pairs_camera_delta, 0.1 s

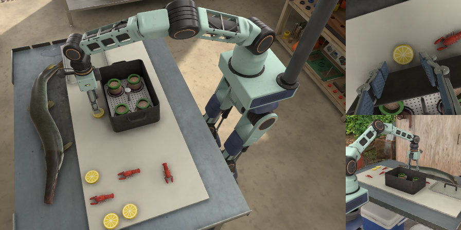R -313 -50 1112, -1 59 81, -32 -77 56, 65. Base. Camera 957, 1 -59 -81

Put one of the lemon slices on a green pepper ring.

position x=+0 y=+14 z=+19 | base forward=+0 left=+0 turn_left=+0.0
